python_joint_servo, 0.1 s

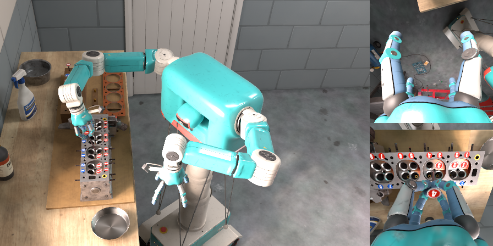R joints 82 50 -60 80 105 -100 38, 498 -197 235, -17 19 -97, 97 21 -13, 11, tips 0 -10 122, 7 0 121, 0 15 122, -7 0 121. L joints 98 68 -74 97 -71 98 -39, 460 278 310, 0 0 -100, 0 -100 0, 126, tips 0 73 123, 73 0 123, 0 -73 123, -73 0 123. Torso joints 493. Base. Camera 1070 910 1441, -53 -52 -68, -75 66 8
right.servo_j([1.436, 0.870, -1.048, 1.396, 1.837, -1.739, 0.669])
right.gripper.move(0.011)
right.move_thumb(0.000, -0.010, 0.122)
right.move_index(0.007, 0.000, 0.121)
right.move_middle(0.000, 0.015, 0.122)
right.move_ring(-0.007, 0.000, 0.121)
left.servo_j([1.716, 1.193, -1.292, 1.684, -1.232, 1.713, -0.686])
left.gripper.move(0.126)
left.move_thumb(0.000, 0.073, 0.123)
left.move_index(0.073, 0.000, 0.123)
left.move_middle(0.000, -0.073, 0.123)
left.move_ring(-0.073, 0.000, 0.123)
torso.move(0.493)
base.move(0.000, 0.000, 0.000)

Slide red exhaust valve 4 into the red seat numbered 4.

right.servo_j([1.426, 0.871, -1.048, 1.407, 1.833, -1.727, 0.672])
right.gripper.move(0.008)
right.move_thumb(0.000, -0.008, 0.121)
right.move_index(0.006, 0.000, 0.120)
right.move_middle(0.000, 0.014, 0.120)
right.move_ring(-0.005, 0.000, 0.121)
left.servo_j([1.716, 1.194, -1.291, 1.684, -1.232, 1.713, -0.688])
